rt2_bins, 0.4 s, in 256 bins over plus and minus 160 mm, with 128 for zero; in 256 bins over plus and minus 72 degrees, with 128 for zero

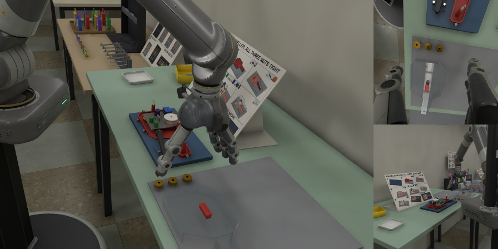R 596 -120 974, -1 1 -100, 80 60 0, 152, tips 0 -93 176, 30 88 181, 0 90 178, -30 91 178. Base. Camera 608 -770 1450, -6 86 -51, 99 12 9

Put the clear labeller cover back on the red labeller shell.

0 150 67 122 127 128 118 0 128 128 128 128 128 128 128 128 128 128 128 128 128 128 128
